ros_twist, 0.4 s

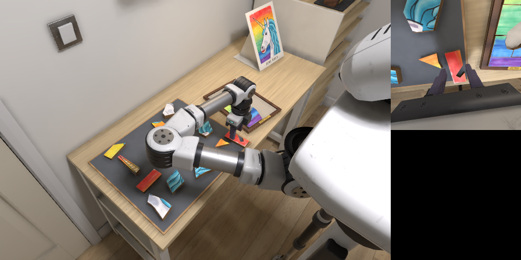R 539 -166 53, 0 0 -100, 11 -99 0, 45. Base. Camera 188 458 842, 45 -49 -74, -74 -67 0

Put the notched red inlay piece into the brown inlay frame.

twist: {linear: {x: -0.001, y: 0.000, z: -0.005}, angular: {x: 0.00, y: 0.00, z: 0.00}}
gripper: {position: 0.045}
cmd_vel: {linear: {x: 0.000, y: 0.000}, angular: {z: 0.000}}
